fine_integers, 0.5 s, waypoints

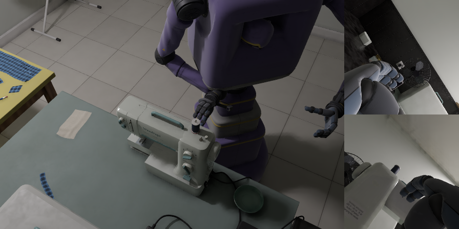R 304 -281 910, 65 -68 -34, 22 -26 94, 83, tips 17 -11 104, 26 92 107, 7 92 107. L 490 65 1014, -12 -98 17, -99 14 9, 83, tips 17 11 104, 26 -92 107, 7 -92 107. Camera 1028 -543 1897, -62 13 -78, 25 97 -4
30364,-28096,90987,18196,7041,5256,8260,1670,-1144,10401,2632,9202,10663,718,9203,10663,48986,6469,101420,10370,-10727,11141,8260,1675,1078,10424,2632,-9175,10657,718,-9175,10657

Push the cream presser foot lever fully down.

19825,-37271,88127,21125,9596,6264,8260,1648,-1144,10419,2632,9211,10652,718,9229,10666,49008,6414,101384,10374,-10730,11138,8260,1674,1077,10424,2632,-9174,10657,718,-9175,10657
